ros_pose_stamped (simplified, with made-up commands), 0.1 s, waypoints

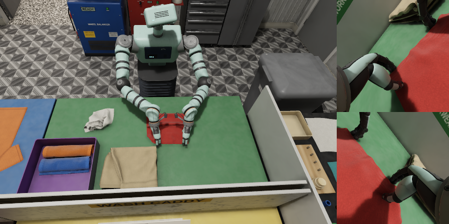R 712 -30 813, 2 1 -100, 100 9 2, 37, tips 12 13 104, 18 63 105, 4 64 105. L 718 136 813, 2 0 -100, -99 13 -2, 37, tips 12 -13 105, 18 -63 105, 3 -64 105. Base. Camera 1300 -66 1953, -57 9 -81, 8 100 5
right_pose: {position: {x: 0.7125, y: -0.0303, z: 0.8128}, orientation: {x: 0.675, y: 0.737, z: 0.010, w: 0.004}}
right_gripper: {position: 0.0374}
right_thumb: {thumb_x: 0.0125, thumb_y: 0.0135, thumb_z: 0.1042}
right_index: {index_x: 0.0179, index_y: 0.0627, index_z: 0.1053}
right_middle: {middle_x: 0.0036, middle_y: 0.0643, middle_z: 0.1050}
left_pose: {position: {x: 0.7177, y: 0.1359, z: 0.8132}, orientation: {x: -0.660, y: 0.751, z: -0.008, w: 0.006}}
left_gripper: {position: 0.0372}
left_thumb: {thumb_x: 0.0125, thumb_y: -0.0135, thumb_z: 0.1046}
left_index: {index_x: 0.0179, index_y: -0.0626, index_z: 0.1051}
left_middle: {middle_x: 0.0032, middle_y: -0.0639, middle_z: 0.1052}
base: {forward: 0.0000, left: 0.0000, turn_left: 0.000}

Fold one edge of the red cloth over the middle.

right_pose: {position: {x: 0.7141, y: -0.0307, z: 0.8085}, orientation: {x: 0.676, y: 0.737, z: 0.007, w: 0.006}}
right_gripper: {position: 0.0209}
right_thumb: {thumb_x: 0.0135, thumb_y: 0.0259, thumb_z: 0.1026}
right_index: {index_x: 0.0179, index_y: 0.0560, index_z: 0.1043}
right_middle: {middle_x: 0.0036, middle_y: 0.0609, middle_z: 0.1045}
left_pose: {position: {x: 0.7185, y: 0.1356, z: 0.8097}, orientation: {x: -0.660, y: 0.751, z: -0.006, w: 0.007}}
left_gripper: {position: 0.0312}
left_thumb: {thumb_x: 0.0129, thumb_y: -0.0196, thumb_z: 0.1041}
left_index: {index_x: 0.0179, index_y: -0.0598, index_z: 0.1051}
left_middle: {middle_x: 0.0032, middle_y: -0.0625, middle_z: 0.1052}
